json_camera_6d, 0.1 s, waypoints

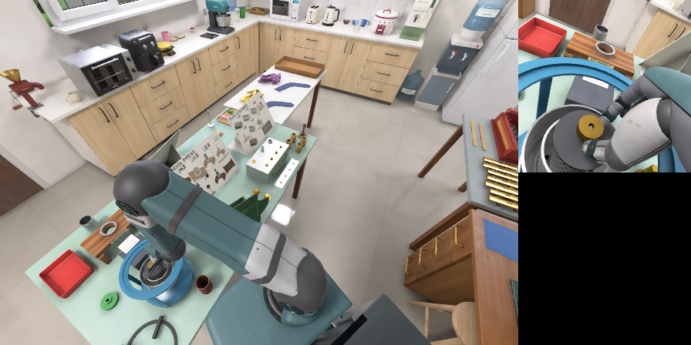R -401 347 815, -21 79 57, -73 -52 45, 8, tips 16 30 124, 16 61 124, 7 45 62. Base. Camera 1063, 0 -66 -76
{"arm": {"position": [-0.401, 0.347, 0.815], "rotation": [-0.655, 0.322, -0.684, -0.727, -0.516, 0.453], "gripper": 0.008, "thumb": [0.016, 0.030, 0.124], "index": [0.016, 0.061, 0.124], "middle": [0.007, 0.045, 0.062]}, "base": [0.000, 0.000, 0.000]}

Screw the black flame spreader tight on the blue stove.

{"arm": {"position": [-0.402, 0.345, 0.818], "rotation": [-0.647, 0.327, -0.689, -0.734, -0.512, 0.446], "gripper": 0.000, "thumb": [0.023, 0.052, 0.115], "index": [0.018, 0.046, 0.119], "middle": [0.007, 0.045, 0.062]}, "base": [0.000, 0.000, 0.000]}
